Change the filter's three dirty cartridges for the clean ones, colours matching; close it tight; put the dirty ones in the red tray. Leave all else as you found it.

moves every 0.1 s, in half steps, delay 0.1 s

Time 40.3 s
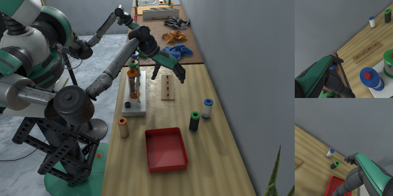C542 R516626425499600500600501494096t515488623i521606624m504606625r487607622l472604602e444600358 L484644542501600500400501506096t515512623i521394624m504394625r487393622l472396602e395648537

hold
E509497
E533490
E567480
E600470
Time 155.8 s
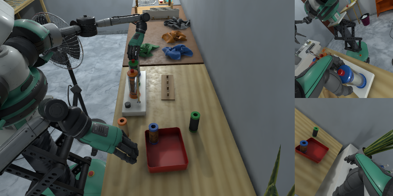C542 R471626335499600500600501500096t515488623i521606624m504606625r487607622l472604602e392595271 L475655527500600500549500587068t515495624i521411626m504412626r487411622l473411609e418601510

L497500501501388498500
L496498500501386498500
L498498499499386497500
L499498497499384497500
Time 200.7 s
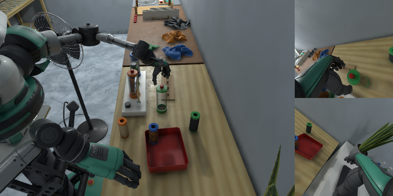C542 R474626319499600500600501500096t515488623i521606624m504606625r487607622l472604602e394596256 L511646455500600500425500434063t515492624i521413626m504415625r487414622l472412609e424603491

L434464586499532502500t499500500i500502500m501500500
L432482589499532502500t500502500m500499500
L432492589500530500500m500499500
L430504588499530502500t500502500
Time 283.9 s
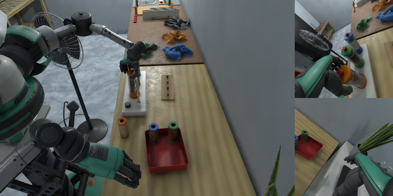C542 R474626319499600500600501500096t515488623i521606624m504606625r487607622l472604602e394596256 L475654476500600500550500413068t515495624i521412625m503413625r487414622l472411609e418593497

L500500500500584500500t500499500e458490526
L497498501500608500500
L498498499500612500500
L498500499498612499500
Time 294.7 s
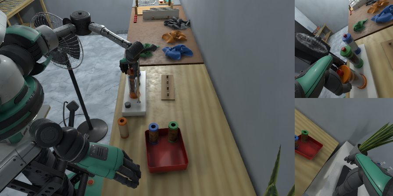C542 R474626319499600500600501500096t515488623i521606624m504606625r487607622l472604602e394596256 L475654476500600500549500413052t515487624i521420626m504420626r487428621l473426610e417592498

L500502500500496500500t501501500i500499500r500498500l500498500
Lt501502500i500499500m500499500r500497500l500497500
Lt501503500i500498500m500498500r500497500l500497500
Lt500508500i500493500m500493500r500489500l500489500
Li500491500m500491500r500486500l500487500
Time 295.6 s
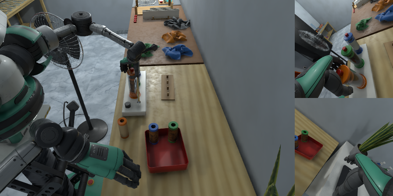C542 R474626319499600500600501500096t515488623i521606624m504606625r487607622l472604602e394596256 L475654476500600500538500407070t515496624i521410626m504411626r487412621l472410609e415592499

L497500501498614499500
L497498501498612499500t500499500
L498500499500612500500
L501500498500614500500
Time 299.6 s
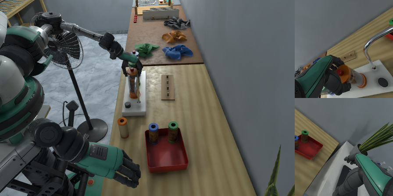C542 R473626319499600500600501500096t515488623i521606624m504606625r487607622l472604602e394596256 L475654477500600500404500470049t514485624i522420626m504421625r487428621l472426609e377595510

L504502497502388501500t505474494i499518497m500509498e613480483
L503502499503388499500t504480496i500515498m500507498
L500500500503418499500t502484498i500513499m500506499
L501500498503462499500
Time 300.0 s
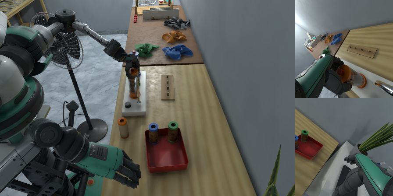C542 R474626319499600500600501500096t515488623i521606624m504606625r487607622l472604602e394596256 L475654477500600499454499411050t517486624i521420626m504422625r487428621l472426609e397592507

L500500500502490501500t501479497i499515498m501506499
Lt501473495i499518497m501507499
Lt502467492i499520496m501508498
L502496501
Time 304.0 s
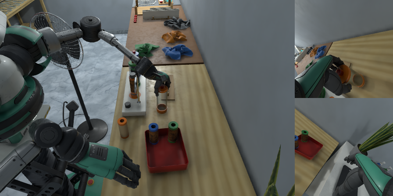C542 R473626319499600500600501500096t515488623i521606624m504606625r487607622l472604602e394596256 L513666452500600500430500429054t515488624i521418626m504420625r487428621l472426609e430595486

L500500500500498500500t501509500i500491500m500491500r500485500l500486500
Lt500511500i500490500m500489500r500482500l501486499
Lt500508500i500494500
L500498500l501496499
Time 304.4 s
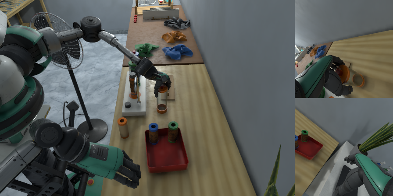C542 R474626319499600500600501500096t515488623i521606624m504606625r487607622l472604602e394596256 L513666452500600500430500428070t515496624i521410626m504411625r487414622l472412609e431595485

L500496500t500497500i500501500m500503500r500503500l500503501
L500474500t500495500i500504500m500505500r500505500e499484502
L500448500m500505500r500505500e495474506
L500432500500502500500t500495500i500504500m500504500r500503500e491472509
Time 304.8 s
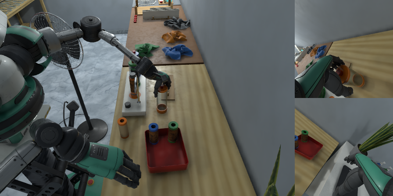C542 R474626319499600500600501500096t515488623i521606624m504606625r487607622l472604602e394596256 L513664452500600500430500428072t515496624i521409626m504411625r487411621l473411609e431594486

L497426501500504500500i500504500e488472512
L494414504500512500500t501490500i500504500m500503500
L488406507500524500500t500499500i500501500m500501500
L471410519499530502500i500501500
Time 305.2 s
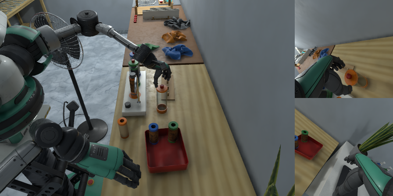C542 R474626319499600500600501500096t515488623i521606624m504606625r487607622l472604602e394596256 L513648452500600500427500431061t515491624i521414626m504414625r487414621l473412609e428588488

L451422532499532502500
L432452545499532502500
L418484554500532500500
L416514555500532500500
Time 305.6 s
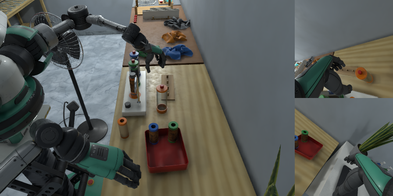C542 R474626319499600500600501500096t515488623i521606624m504606625r487607622l472604602e394596256 L503633458500600500414500450061t515491624i521415626m504415625r487414621l473412609e414585499

L417534551499532502500
L421550548499532502500
L427556545499530502500
L440556537499526502500
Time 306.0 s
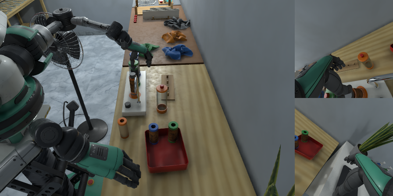C542 R474626319499600500600501500096t515488623i521606624m504606625r487607622l472604602e394596256 L486638470501600500404501471061t515491624i521415626m504415625r487414621l473412609e390592509

L455548529499522502500
L474530516
L491512505500504500500
hold
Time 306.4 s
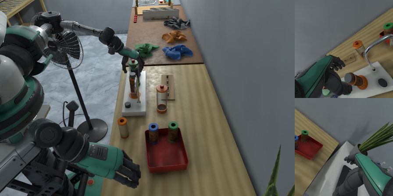C542 R473626319499600500600501500096t515488623i521606624m504606625r487607622l472604602e394596256 L476648476500600500401500487061t515491624i521415626m504415625r487414621l473412609e375595510

hold
L499516502
L496532503
L497542501
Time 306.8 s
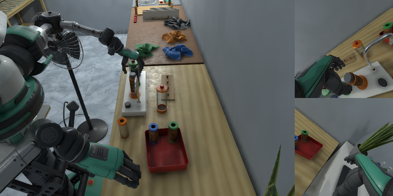C542 R474626319499600500600501500096t515488623i521606624m504606625r487607622l472604602e394596256 L476650476500600501401500487061t515491624i521415626m504415625r487414621l473412609e375595510

L497540501t500498500i500502500m500503500r500503500l500502500
L497538501t500495500i500504500m500505500r500505500l500504500
L497532501i500504500m500505500r500505500l500504500
L497520501t500499500i500500499m501500500r500504500l500503500
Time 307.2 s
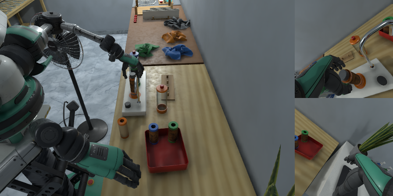C542 R474626319499600500600501500096t515488623i521606624m504606625r487607622l472604602e394596256 L475658476500600500401500487057t515490624i521417626m504417625r487416621l473415610e376595510

Lt500493500i500504500m500502500
Lt500499500i500502500m500501500
Lt500495500i500503500m500502500r500505500l500505500
Lt501487498i500508499m500505499r500507500l500507500
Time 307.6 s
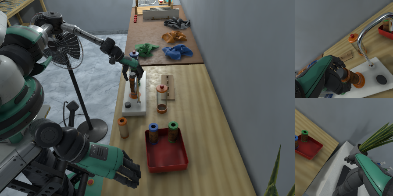C542 R474626319499600500600501500096t515488623i521606624m504606625r487607622l472604602e394596256 L475661476500600500401500487049t515484625i521421625m504420625r488420621l473418610e376595510

Lt500496500i500505500m500505500r500504500l500502500
Lt500497500i500504500m500505500r500505500l500503500
Lt500504500i500499500m500504500r500505500l500503500
Lm500505500l500503500
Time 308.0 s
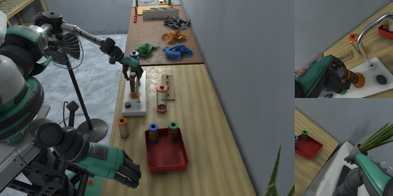C542 R474626319499600500600501500096t515488623i521606624m504606625r487607622l472604602e394596256 L475661476500600500401500487040t515480624i521425625m504425625r488426622l473422610e376595510

Lt500494499i500503500m500501500l500504500
Lt501483497i500509499m500503499
Lt502474494i500513498m500505498
Lt502476494i500513498m500508498
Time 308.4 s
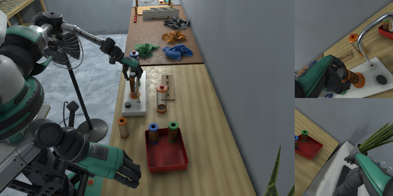C542 R474626319499600500600501500096t515488623i521606624m504606625r487607622l472604602e394596256 L475661476500600500401500487037t516478624i521426625m504426625r488430622l473428610e376595510

Lt501484497i499510498r500501500l500502500
Lt500485497
hold
Lm501507498
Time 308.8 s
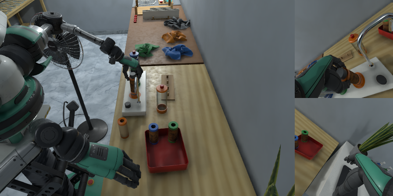C542 R474626319499600500600501500096t515488623i521606624m504606625r487607622l472604602e394596256 L475661476500600500401500487036t516478624i521427625m504426625r488431621l473429610e376595510

hold
L500494500
L500472500500506500500
L503446499500514500500t501482496i500510498e486504497
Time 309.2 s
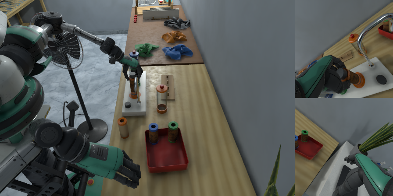C542 R474626319499600500600501500096t515488623i521606624m504606625r487607622l472604602e394596256 L475660476500600501401500487036t515478624i521427625m504427625r488431621l473430610e376595510

L501428498498522499500t501479495i500511498m500508498e483504498
L500420500499528502500t501482496i500510498m500507498e485504499
L500416500500528500500t501480495i500511498m500508498
L500420500500524500500t501477493i499513497
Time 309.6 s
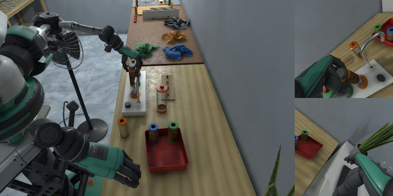C542 R474626319499600500600501500096t515488623i521606624m504606625r487607622l472604602e394596256 L475645476500600500400500504036t516478624i521427625m504426625r488431621l473430610e373596510

L500422500499514502500t501476493m500509497
L504420500499506502500i499514497
L516416494
L532414484
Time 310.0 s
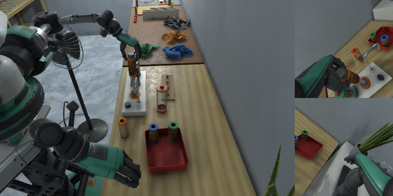C542 R474626319499600500600501500096t515488623i521606624m504606625r487607622l472604602e394596256 L476628476500600500401500513036t515477624i521427625m503426625r488431621l473430610e374595510

L546420465
L554430444
L552446425
L549462413e580462477
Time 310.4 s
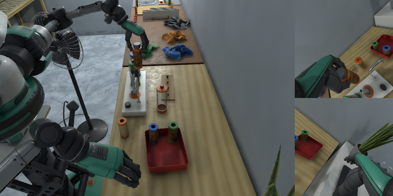C542 R474626319499600500600501500096t515488623i521606624m504606625r487607622l472604602e394596256 L485612467499600500401499513036t515477624i521427625m503426625r488431621l473430610e388589509

L544480404501500498500e578462471
L540490399e577466466
L536504398e574474462
L534510399
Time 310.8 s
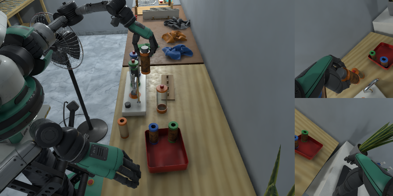C542 R474626319499600500600501500096t515488623i521606624m504606625r487607622l472604602e394596256 L495609447499600500401499513036t515477624i521427625m503426625r488431621l473430610e405582503

L529520399
L525526399
L520532399
L518536400e558490446
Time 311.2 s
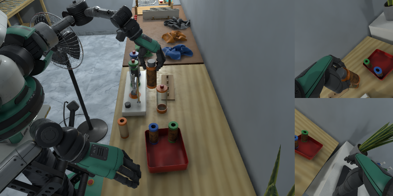C542 R474626319499600500600501500096t515488623i521606624m504606625r487607622l472604602e394596256 L501614425499600500401499513036t515477624i521427625m503426625r488431621l473430610e420579494

L514544402
L511548405
L506554410
L503560412
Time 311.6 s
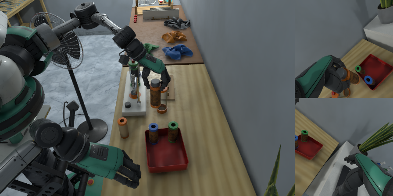C542 R474626319499600500600501500096t515488623i521606624m504606625r487607622l472604602e394596256 L504624404499600500401499513036t515477624i521427625m503426625r488431621l473430610e432578481

L496566416e540516441
L493570423e534518443
L489564439e525522457
Re496496498 L491552455e518522467
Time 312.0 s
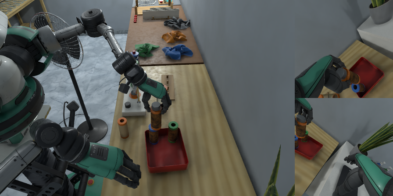C542 R474626319499600500600501500096t515488623i521606624m504606625r487607622l472604602e394596256 L503640386499600500401499513036t515477624i521427625m503426625r488431621l473430610e442583467

L493530477e509510482
L496508494t500477493m501509497
hold
hold
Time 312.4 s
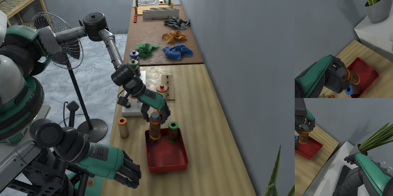C542 R474626319499600500600501500096t515488623i521606624m504606625r487607622l472604602e394596256 L502644383499600500401499513036t515477624i521427625m504426625r488431621l473430610e443584464

hold
hold
hold
L498496499
hold
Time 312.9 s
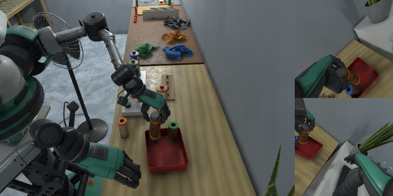C542 R474626319499600500600501500096t515488623i521606624m504606625r487607622l472604602e394596256 L502644383499600500401499513036t514477624i521427625m504426625r488431621l473430610e443584464

hold
L500498500
hold
L500514500
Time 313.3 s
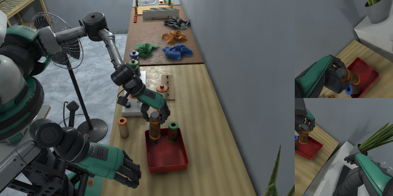C542 R474626319499600500600501500096t515488623i521606624m504606625r487607622l472604602e394596256 L502644383499600500401499513036t514477624i521427625m504426625r488431621l473430610e443584464

L500542500
L498566499
L498576499t502477494m501510497
L500580500e505534489
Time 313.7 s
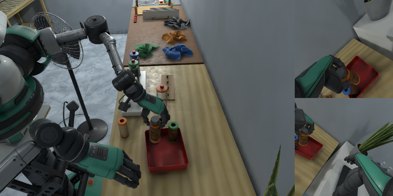C542 R474626319499600500600501500096t515488623i521606624m504606625r487607622l472604602e394596256 L502652383499600500401499513036t514477624i521427625m504426625r488431621l473430610e444588464

L500582500e505534489
L498574499e503534488
L498564499e503532490
L499540497t501488498i500507499m500505499
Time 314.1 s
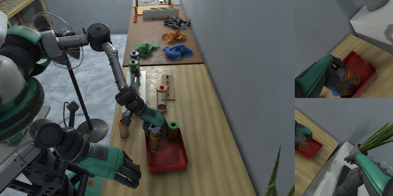C542 R474626319499600500600501500096t515488623i521606624m504606625r487607622l472604602e394596256 L502669383499600500401499513036t514477624i521427625m504426625r488431621l473430610e445596461

L497522501501498498500t500500499i500500501m500501500
L500502500t500501500i500499500m500499500r500499500l500499500
L500502500500498500500t500501500i500498500m500498500r500498500l500498500
Lt500501500i500498499m500497500r500497500l500497500
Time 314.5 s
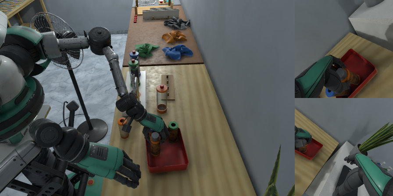C542 R473626319499600500600501500096t515488623i521606624m504606625r487607622l472604602e394596256 L502675383500600500401500512039t514480624i521426626m504425625r488431621l473429610e445599460

Lt500502500i500497500m500497500r500496500l500496500
Lt501510500i500492500m500492500r500488500l501490500
Lt501511500m500494500r500488500l500488500
Lt501507500m500496500
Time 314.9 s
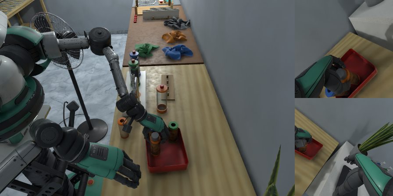C542 R474626319499600500600501500096t515488623i521606624m504606625r487607622l472604602e394596256 L502675383500600500401500512051t514486624i521420625m504419625r488423622l473421610e445599460

Lt500502500i500499500
L500490500t500502500i500498500m500498500r500497500l500496500
L500466500i500498500
L497442501500502500500t500501500m500498500r500498500
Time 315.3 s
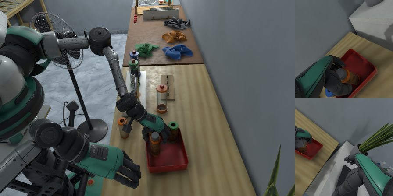C542 R474626319499600500600501500096t515488623i521606624m504606625r487607622l472604602e394596256 L502674382500600500401500512059t515490624i521417625m504417625r487416622l473414610e445599460

L495428506500506500500e493460523
L480432515500514500500l499498499e487460536
L454454531500526500500e471470564
L431476546499534502500
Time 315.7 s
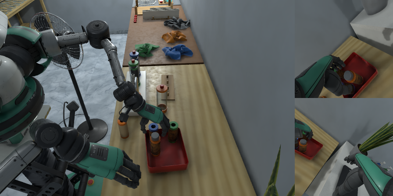C542 R474626319499600500600501500096t515488623i521606624m504606625r487607622l472604602e394596256 L501661384500600500401500517061t515492624i521415625m504415625r487414622l473412610e444592465

L420496555499536502500
L417508556499536502500
L420514555500536500500
L421516553502536501500e434498572
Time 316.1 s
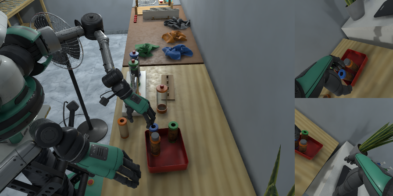C542 R474626319499600500600501500096t515488623i521606624m504606625r487607622l472604602e394596256 L483659396500600500410501544061t515492624i521415625m504415625r487414622l473413610e430591487

L418518554501536503500e427500567
L422516551499534502500e425504559
L433512546499530502500
L450508534499522502500
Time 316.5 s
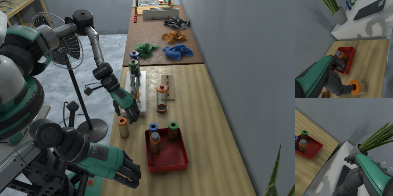C542 R474626319499600500600501500096t515488623i521606624m504606625r487607622l472604602e394595256 L467662406501600500424501565061t515492624i521415625m504415625r487414622l473413610e414591499

L474504516501512503500
hold
hold
hold
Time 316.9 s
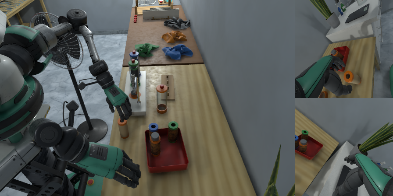C542 R473626319499600500600501500096t515488623i521606624m504606625r487607622l472604602e394595256 L462663410500600500429500571061t515492624i521415625m504415625r487414622l473413610e411591501

hold
hold
L499502502
hold
